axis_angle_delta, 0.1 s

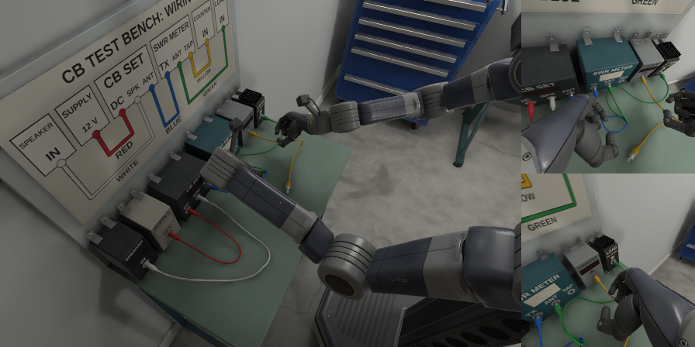R 580 -114 946, 50 45 -74, 55 -82 -13, 13, tips 17 27 106, 17 66 108, 7 44 74, -10 40 66, -21 39 59. L 578 35 950, -43 -58 -69, -88 8 47, 11, tips 17 -28 106, 18 -66 108, 6 -44 74, -10 -40 66, -22 -39 60. Base. Camera 326 457 1602, 29 -53 -80, -88 -47 -1

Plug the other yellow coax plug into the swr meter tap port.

right position: -1.1 1.0 -0.2; rotation: 0.15 -0.36 0.92 9.2; gripper: 1.2; thumb: 0.0 0.0 0.0; index: 0.0 -0.1 0.0; middle: 0.0 0.0 0.0; ring: 0.0 0.0 -0.1; little: 0.0 0.0 0.0
left position: 0.0 0.0 0.0; rotation: 0.96 -0.26 0.12 0.1; gripper: 1.1; middle: 0.0 0.0 0.0; ring: 0.0 0.0 0.0; little: 0.0 0.0 0.0
base: 0.0 0.0 0.0
